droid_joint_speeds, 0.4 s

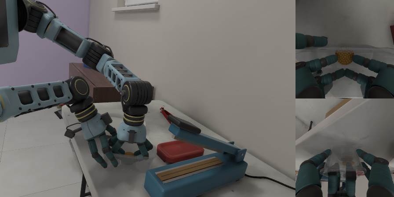R joints 56 6 -87 88 -155 74 160, 484 97 32, 53 15 -83, -28 96 0, 55, tips 18 -38 131, 19 33 131, -19 45 131, -19 -55 131. L joints 63 18 -77 65 -115 84 62, 537 105 15, 0 0 -100, 96 27 0, 27, tips 19 22 108, 19 -21 109, -19 -6 111, -19 6 111. Torso joints 648. Camera 682 -400 387, -21 93 -30, 96 26 14

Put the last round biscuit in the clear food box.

[0.00, 0.00, 0.00, 0.00, 0.00, 0.00, 0.00, 0.52, 0.000, 0.000, 0.000, 0.000, 0.000, 0.000, 0.000, 0.000, 0.000, 0.000, 0.000, 0.000, 0.00, -0.01, 0.00, -0.01, 0.00, -0.01, -0.01, 0.79, 0.000, 0.000, 0.000, 0.000, 0.000, 0.000, 0.000, 0.000, 0.000, 0.000, 0.000, 0.000, 0.000]
